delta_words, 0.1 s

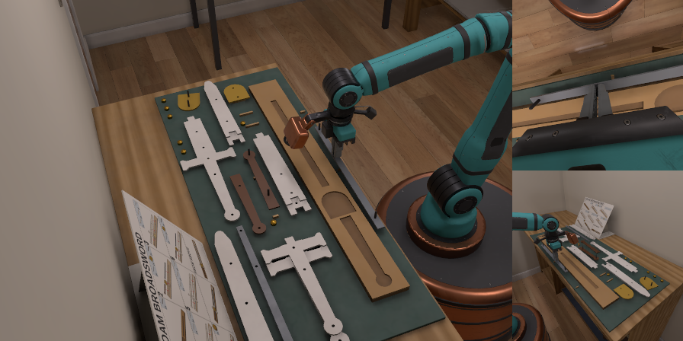R 167 1111 1188, -1 100 3, 32 3 -95, 4. Base. Camera 1167, -4 70 71, 100 5 0

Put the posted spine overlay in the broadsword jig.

R left 12 up 42 away 8 tipaway 0 close 4
